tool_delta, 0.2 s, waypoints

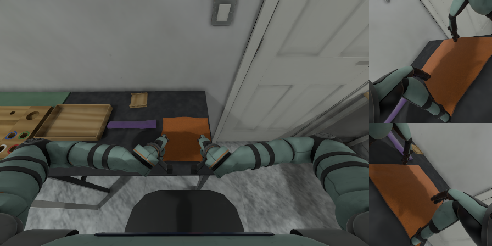R 75 542 224, -1 100 6, -16 -6 99, 81, tips 13 -11 103, 18 89 104, 3 90 105. L -88 543 227, 1 100 5, -19 5 -98, 81, tips 13 11 103, 17 -88 105, 4 -90 105. Base. Head 0 50. Camera 1386, 0 83 56, 100 0 0

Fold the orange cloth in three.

R500497507500500500493t500509501i500491501m500490500 L505502508500500500490t500490501i500509501m500509500 B500500500
